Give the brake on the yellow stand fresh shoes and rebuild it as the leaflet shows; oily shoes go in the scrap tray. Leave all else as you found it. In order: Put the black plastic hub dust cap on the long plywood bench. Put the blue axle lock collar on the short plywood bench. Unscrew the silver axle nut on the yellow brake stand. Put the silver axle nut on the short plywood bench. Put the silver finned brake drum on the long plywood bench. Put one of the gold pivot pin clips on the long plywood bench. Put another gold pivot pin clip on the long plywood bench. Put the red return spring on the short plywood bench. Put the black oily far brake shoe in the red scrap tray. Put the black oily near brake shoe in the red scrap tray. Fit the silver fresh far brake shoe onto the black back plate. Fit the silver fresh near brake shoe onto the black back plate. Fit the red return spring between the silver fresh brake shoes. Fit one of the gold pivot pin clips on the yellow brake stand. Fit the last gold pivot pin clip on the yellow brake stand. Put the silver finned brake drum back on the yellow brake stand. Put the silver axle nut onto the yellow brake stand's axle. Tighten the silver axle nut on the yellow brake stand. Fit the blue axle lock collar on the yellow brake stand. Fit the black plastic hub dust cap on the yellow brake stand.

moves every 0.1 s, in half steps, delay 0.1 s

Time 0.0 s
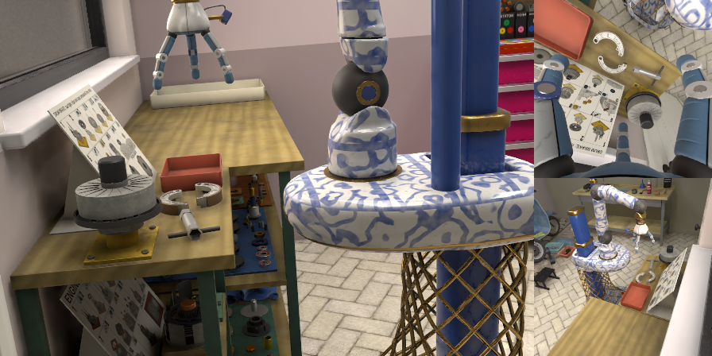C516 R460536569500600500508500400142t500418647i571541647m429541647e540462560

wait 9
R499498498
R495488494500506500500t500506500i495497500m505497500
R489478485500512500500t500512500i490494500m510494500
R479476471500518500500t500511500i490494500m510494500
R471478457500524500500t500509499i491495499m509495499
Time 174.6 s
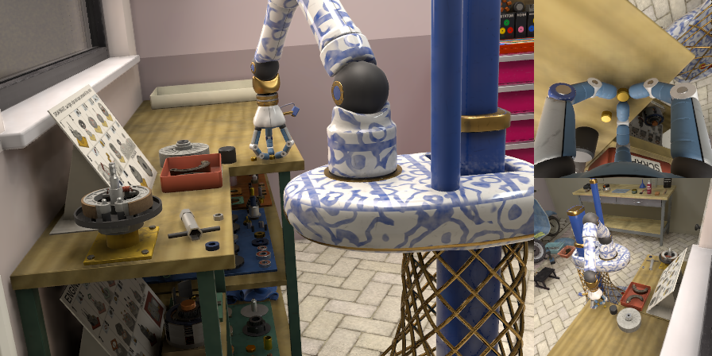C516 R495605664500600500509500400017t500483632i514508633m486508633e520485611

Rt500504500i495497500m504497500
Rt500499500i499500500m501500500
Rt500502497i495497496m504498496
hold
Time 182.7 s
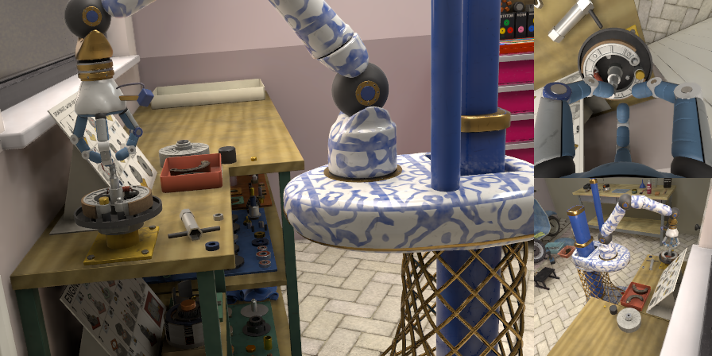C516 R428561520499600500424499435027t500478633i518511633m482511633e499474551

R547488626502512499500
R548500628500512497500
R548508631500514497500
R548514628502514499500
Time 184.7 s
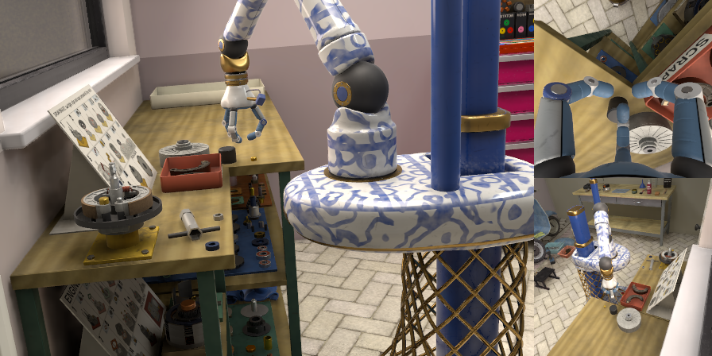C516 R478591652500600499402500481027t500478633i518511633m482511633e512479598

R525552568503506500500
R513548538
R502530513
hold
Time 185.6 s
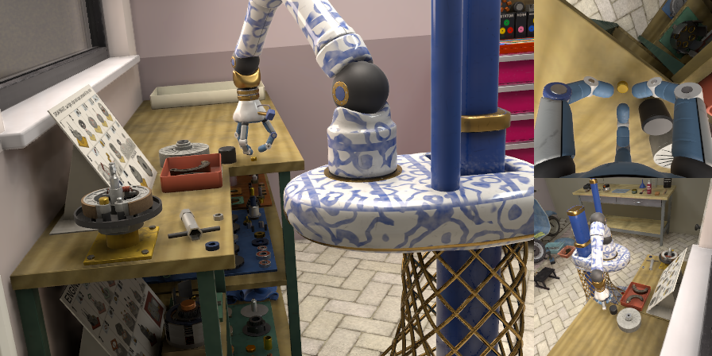C516 R482601662500600500401500484027t500478633i518511633m482511633e511486607

R500526500
R500530500
R500516500
hold
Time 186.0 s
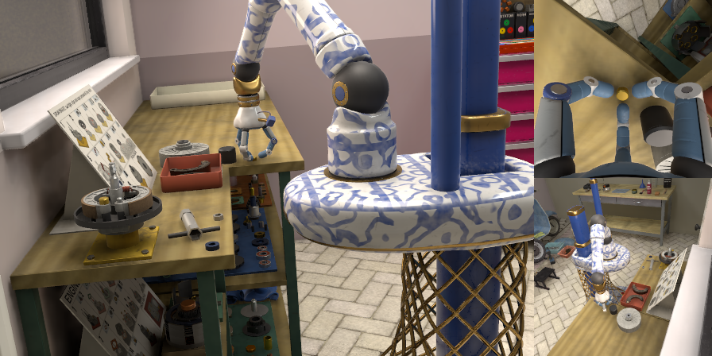C516 R482605662500600500401500484027t500478633i518511633m482511633e510488609

hold
Rt500506500i496497500m504497500
hold
Ri496497500m504497500
Rt500504500i495497500m505498500
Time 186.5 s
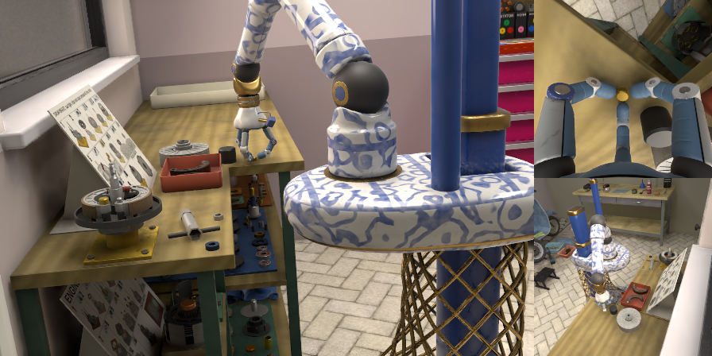C516 R482605662500600500401500484019t500483633i515509633m485508633e510488609

Rt500504500m505498500
Rt500504500i495497500m505498500
Rt500502498i495498497m504497497
Ri495497496m504497496
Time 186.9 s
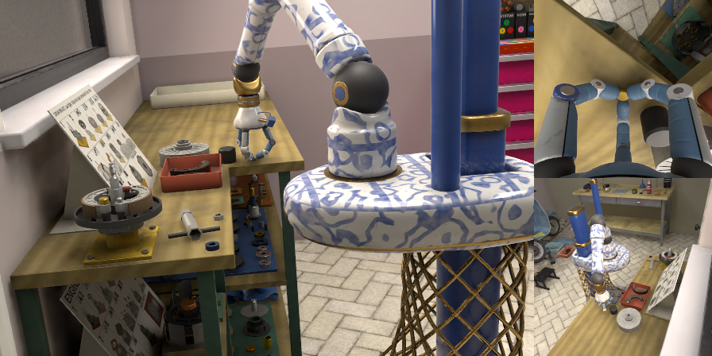C516 R482605662500600500401500484012t500486633i512507634m488507634e510488609

hold
Rt500502498
Rt500503498m505497497
hold
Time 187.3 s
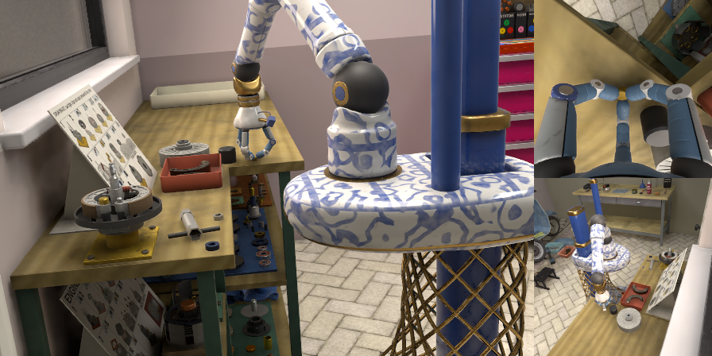C516 R482605662500600500401500484011t500486632i511506632m488507632e510488609

Rt500504498i495497496m506496496
R499488498
R498460494t500505497i493496495m508495494
R491436474
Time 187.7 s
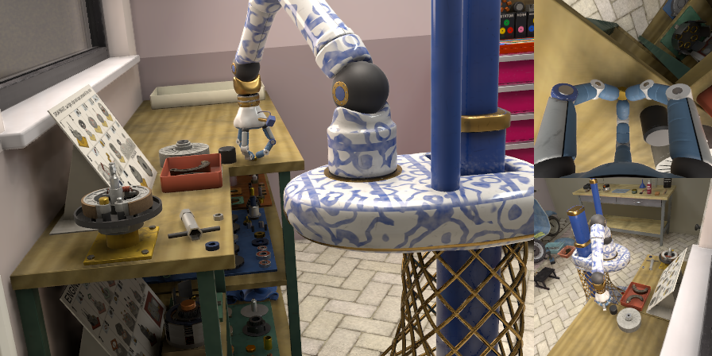C516 R482603662500600500401500484011t500486632i511506632m488507632e510486607

R481424442t500506496i492495494m509495493
R472426417499498498500
R467432400499496498500t500507496i491494493m510494492
R464440393t500508496i490494493m511493492
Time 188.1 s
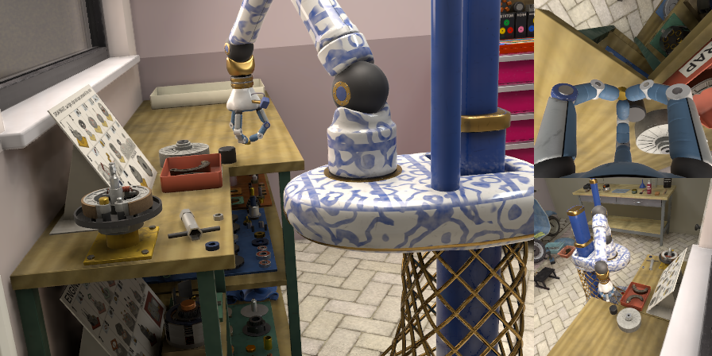C516 R477587649500600501402500483011t500486631i511506632m488507632e514475592

R462446389498496501500t500508495i489493492m512493491
R462450387
R462454387499496498500t500509494i488493490m513492489
R461456385499496498500
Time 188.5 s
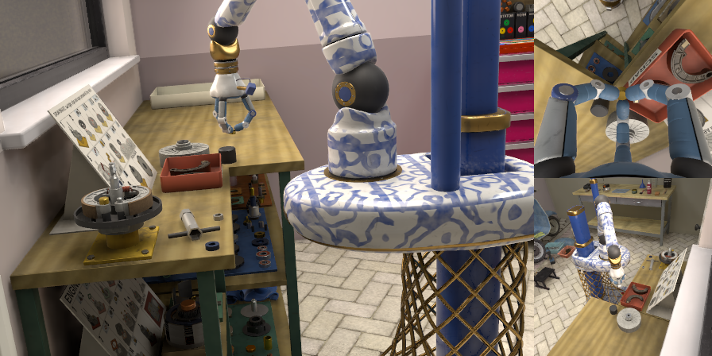C516 R470576625499600501402500480011t500486632i511506632m488507632e520467576

R460460383497496500500t500510493i487492489m514491488
R462462382497496500500
R460464383497496500500t500511493i486491488m516490487
R459466382497496500500
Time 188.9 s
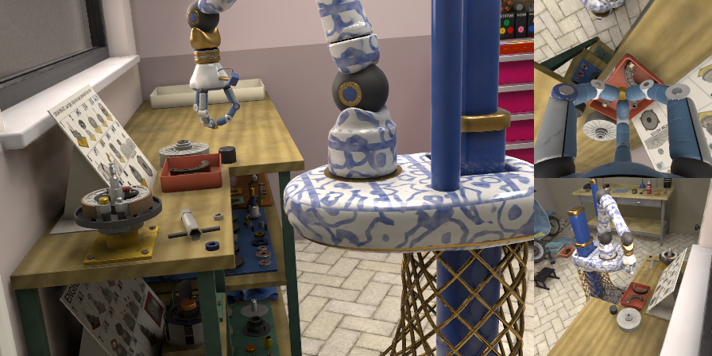C516 R461567600500600501403500477011t500486632i511506632m488507632e525464567

R460470381498496501500t500512492i485490486m517490485
R459472379498494501500
R459474379t500513491i483490485m518489483
R459478382499496498500
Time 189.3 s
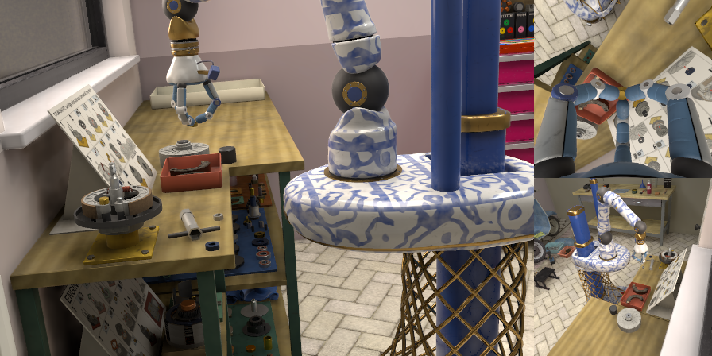C516 R453561575500600501403500474011t500486632i511506632m488506633e525464561

R459480379499496498500t500514490i482489484m519488482
R458484377498496501500
R458488377498496501500t500515489i481488482m520488480
R459494379498496501500
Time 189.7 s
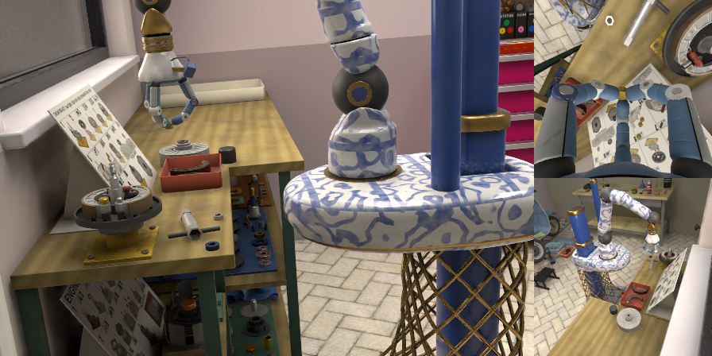C516 R444557549500600501404501471011t500486632i511506632m488506633e518466558

R458500377498496501500t500516488i480488481m521487479
R459510379498496501500
R460524383498496501500t500517487i479487479m522486477
R465544397
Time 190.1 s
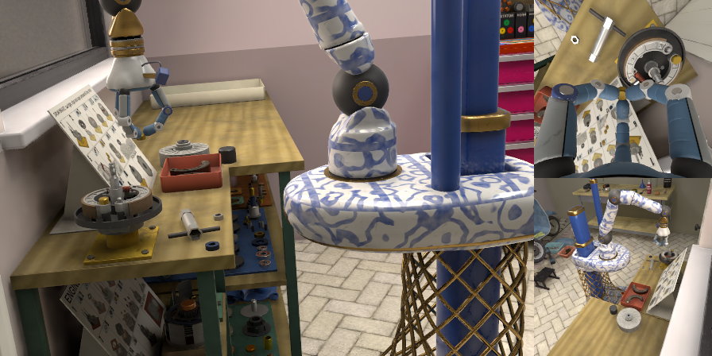C516 R435558522501600501405501469011t500486632i511506632m488506633e505472551

R471566415498498501500t500518486i478486478m523486476
R480572445
R490568475
R498546497
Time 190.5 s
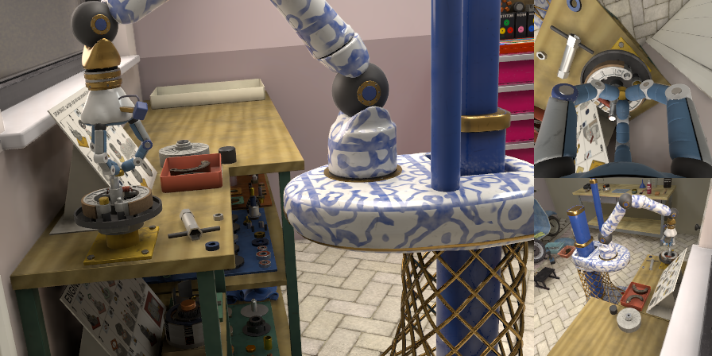C516 R430571506501600501405501468011t500486632i511506632m488506633e494479545

R500522503498498501500
hold
hold
hold
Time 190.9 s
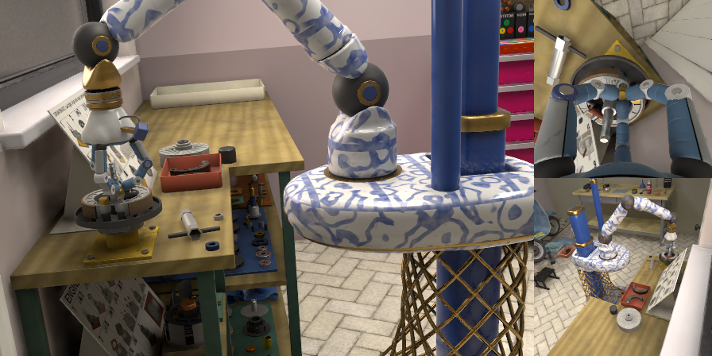C516 R430576507500600500406500467011t500486632i511506632m488506632e493479545

R500502500
R499506498
R499508498
R500508500
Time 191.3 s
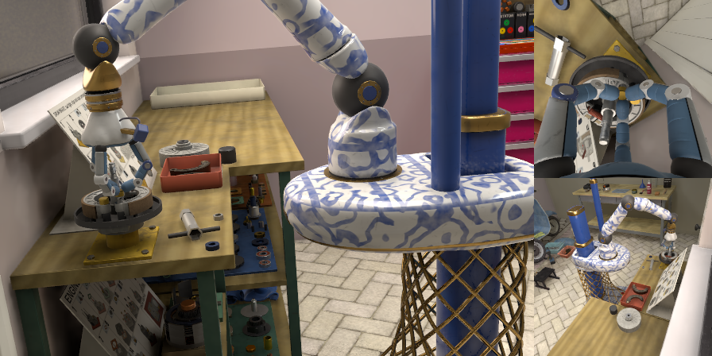C516 R430577506500600500406500467011t500486632i511506632m488506632e493480544

R501508502
R500508500
R500508500
R500510500
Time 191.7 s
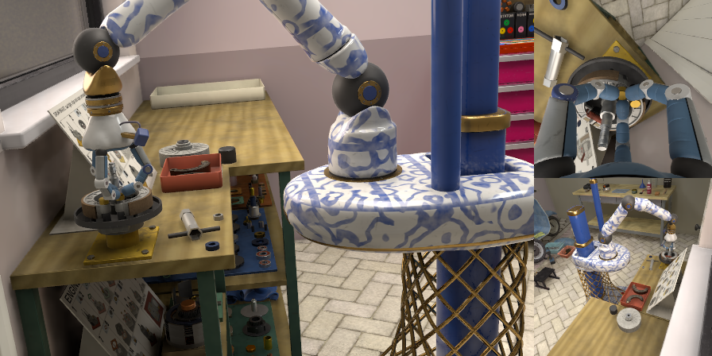C516 R430579506500600500406500467011t500486632i511506632m488506632e492480544

R500510500
R500512500
R500518500
R500524500
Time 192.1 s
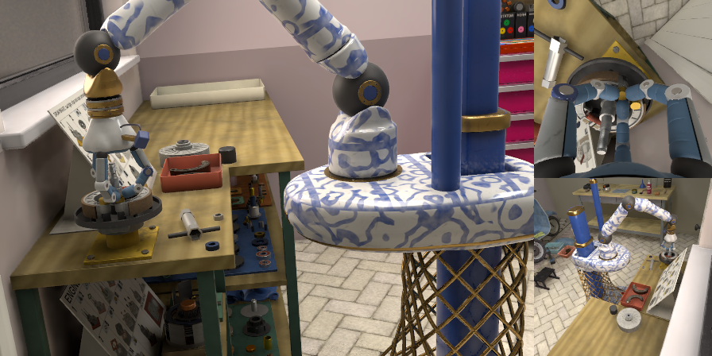C516 R430579506500600500406500467011t500486632i511506632m488506632e492480544

R500528500i477487477m523487477
R501532502
hold
Ri477487480m524486479
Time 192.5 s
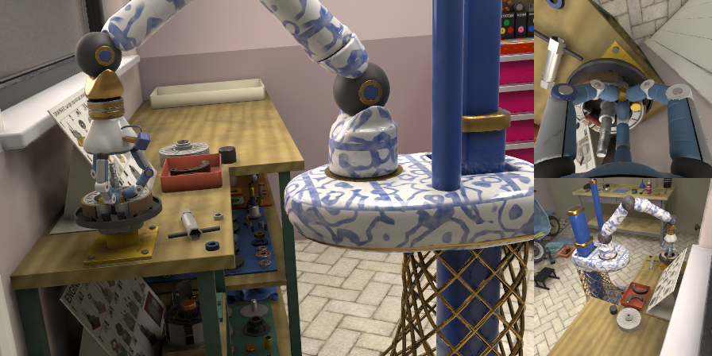C516 R430580506499600500406499467011t500486630i511507631m488507631e492481544

R500530500
hold
R500528500
R500514500
R500502500
R500500500
R500500500
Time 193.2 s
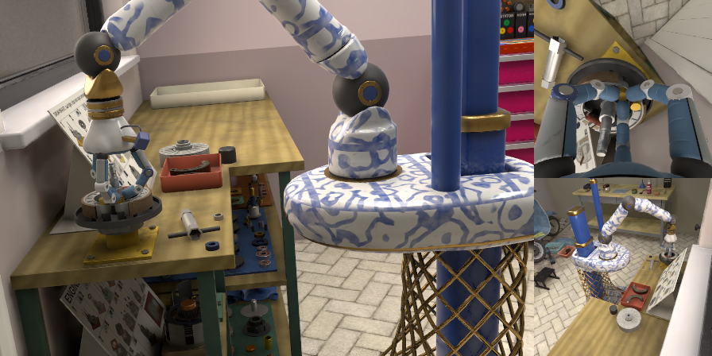C516 R430579506500600500406500467011t500486631i511507632m488507632e492481544

Ri477487478m524486477
hold
Rt500514490i482489484m519489483
R500500500500504500500t500505497i493496495m507496495
R500500500500508500500t500499500i500500501m500500501
R500500500500510500500t500498500i501501500m499501500
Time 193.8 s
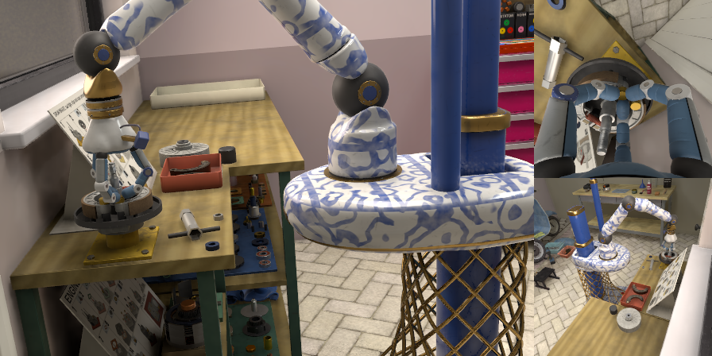C516 R430579506500600500405500469011t500486632i511506632m488507633e492480544

R500500500500510500500t500498500i502501500m498501500
R500500500500510500500t500497500i503502500m497502500
R500494500500508500500t500494500i506504500m494503500
R500470500t500489501i510506500m490505500
